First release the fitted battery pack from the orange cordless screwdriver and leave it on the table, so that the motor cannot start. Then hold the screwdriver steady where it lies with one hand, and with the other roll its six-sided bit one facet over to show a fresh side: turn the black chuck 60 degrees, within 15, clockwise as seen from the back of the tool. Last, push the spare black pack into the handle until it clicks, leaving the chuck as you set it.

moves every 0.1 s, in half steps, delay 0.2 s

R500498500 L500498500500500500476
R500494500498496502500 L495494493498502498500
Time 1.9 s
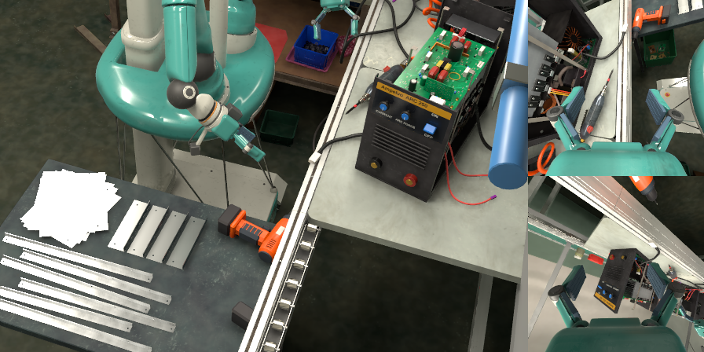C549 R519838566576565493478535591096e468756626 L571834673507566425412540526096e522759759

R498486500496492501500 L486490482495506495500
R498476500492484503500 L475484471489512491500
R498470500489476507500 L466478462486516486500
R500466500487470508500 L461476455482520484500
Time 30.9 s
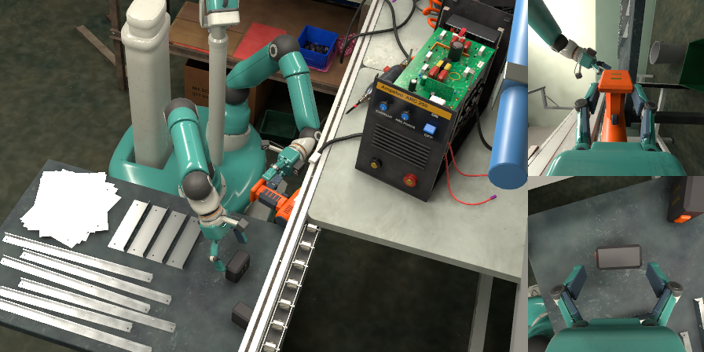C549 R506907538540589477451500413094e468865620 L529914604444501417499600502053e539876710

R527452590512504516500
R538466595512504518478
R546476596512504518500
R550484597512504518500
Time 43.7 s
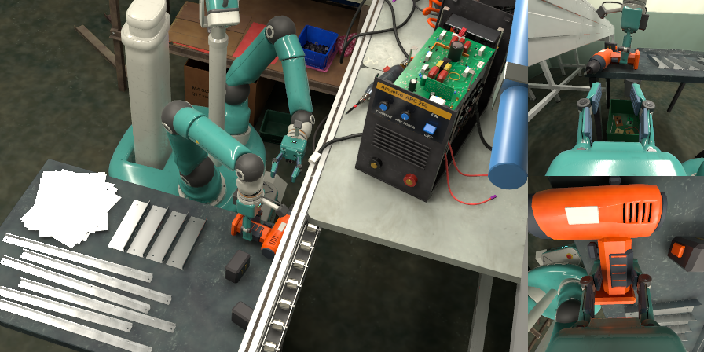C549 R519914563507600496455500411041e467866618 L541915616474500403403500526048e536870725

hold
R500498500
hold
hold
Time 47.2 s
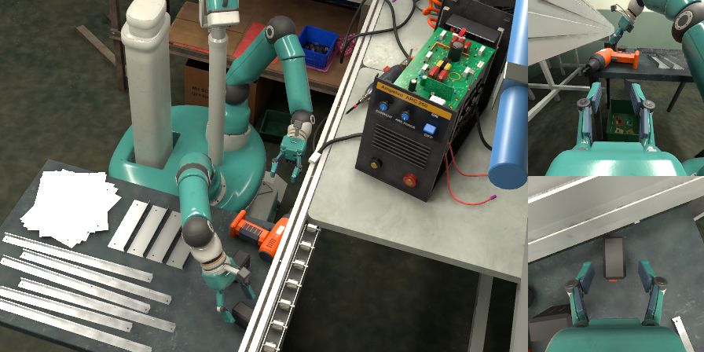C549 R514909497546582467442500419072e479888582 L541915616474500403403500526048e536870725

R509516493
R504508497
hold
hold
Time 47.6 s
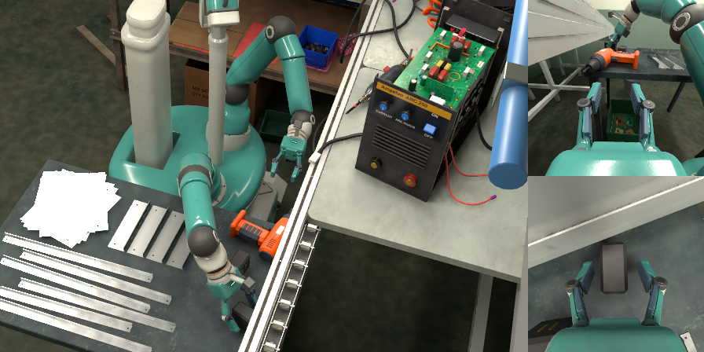C549 R517914495546582467441500419072e480889582 L541915616474500403403500526048e536870725

R498498500500500500460
R500498500500500500460
R500498500500500500460
R500498500500500500460
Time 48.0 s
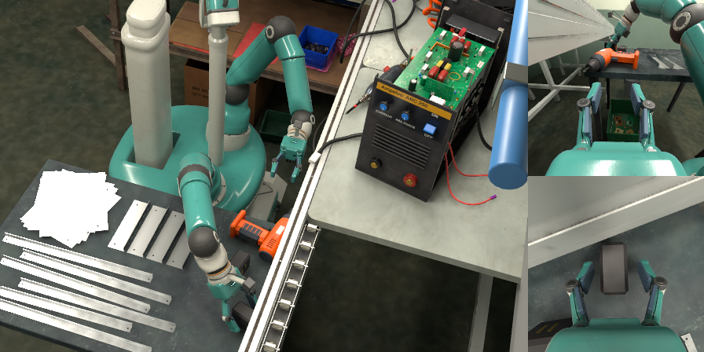C549 R517914495546582467441500419064e480889582 L541915616474500403403500526048e536870725

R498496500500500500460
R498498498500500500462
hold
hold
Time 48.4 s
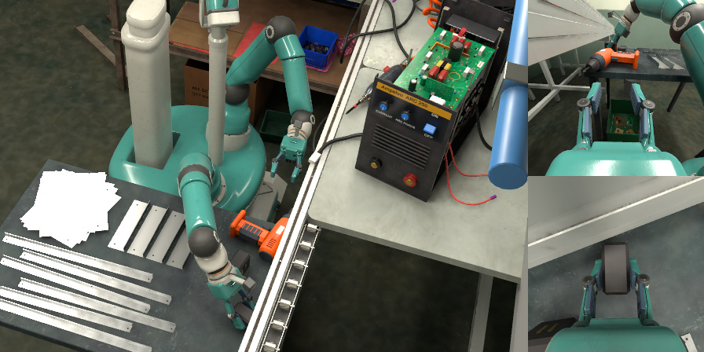C549 R517914495546582467442500419037e480889582 L541915616474500403403500526048e536870725

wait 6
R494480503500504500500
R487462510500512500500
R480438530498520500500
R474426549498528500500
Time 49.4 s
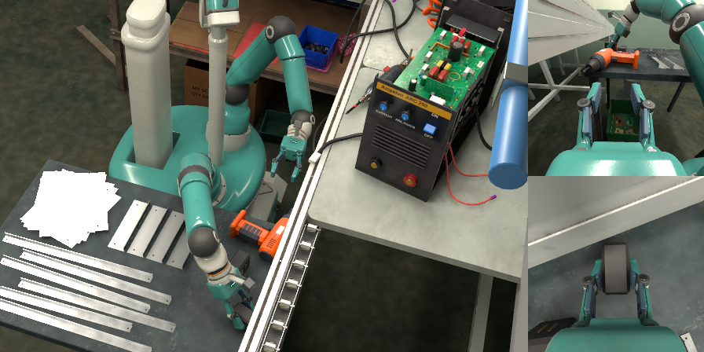C549 R516913495546582466441500420037e480889582 L541915616474500403403500526048e536870725

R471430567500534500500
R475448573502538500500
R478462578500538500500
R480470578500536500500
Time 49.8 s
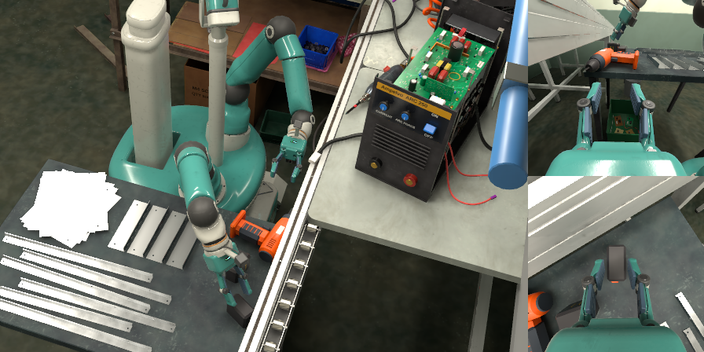C549 R510898507537582456423500436038e475873601 L541915616474500403403500526048e536870725

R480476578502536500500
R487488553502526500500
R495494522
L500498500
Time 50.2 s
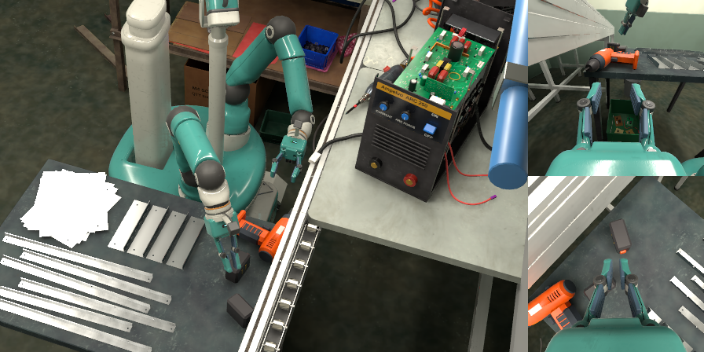C549 R506892523524582447409500459000e467866619 L541915616474500403403500526048e536870725

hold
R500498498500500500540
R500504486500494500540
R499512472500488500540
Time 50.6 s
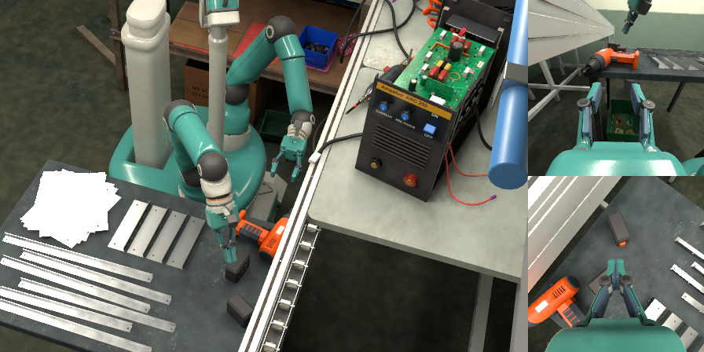C549 R506892524523582447408500460000e467866619 L541915616474500403403500526048e536870725

R501520458500480500540
R504522452500474500540
R504526448500470500538
R508530451500470500500
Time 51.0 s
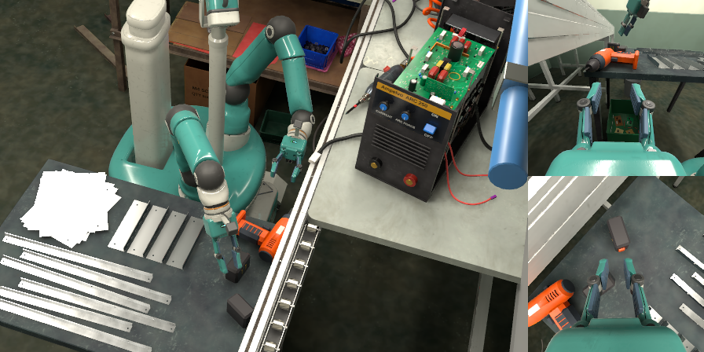C549 R506896517528582450413500450039e471868611 L541915616474500403403500526048e536870725

R512534455500476500500
R515538460500482500500
R518542466
R520542472
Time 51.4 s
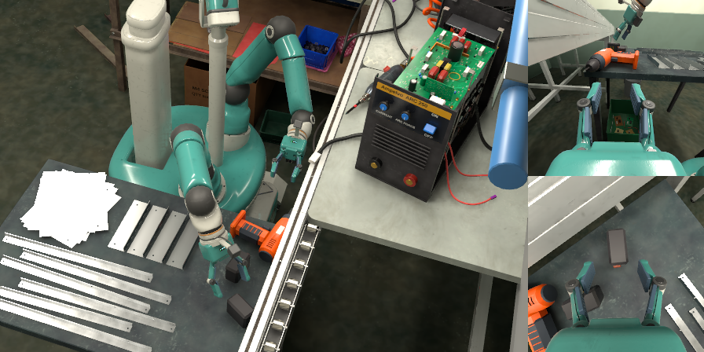C549 R508903507537582457425500434070e474875599 L541915616474500403403500526048e536870725

R519536480
R514528484
R510522487
R507516491
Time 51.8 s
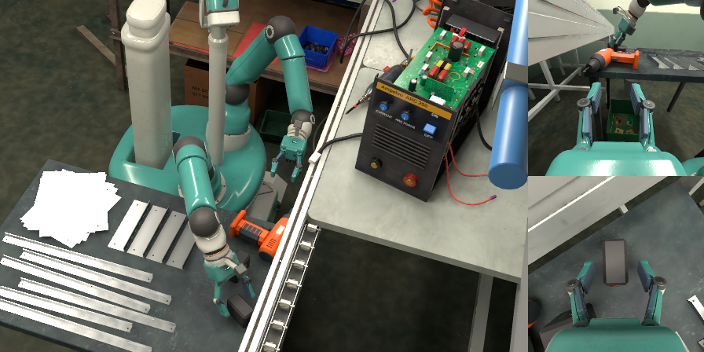C549 R512911502539582458426500432070e476877595 L541915616474500403403500526048e536870725

R504508497
hold
hold
R500496500500498500460
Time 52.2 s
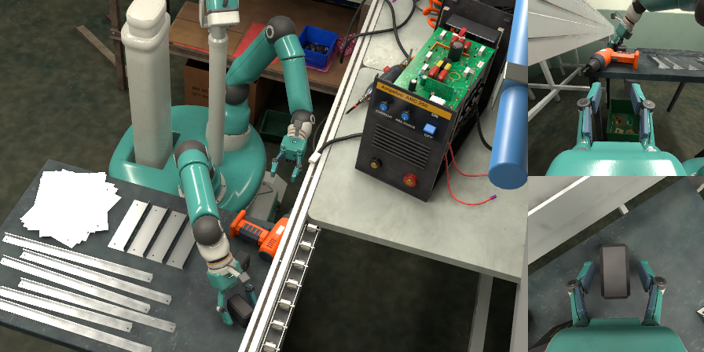C549 R514915500538582458426500432070e477878594 L541915616474500403403500526048e536870725

R500496500500498500460
R498498500500500500460
R498498500500500500460
R500498500500500500460
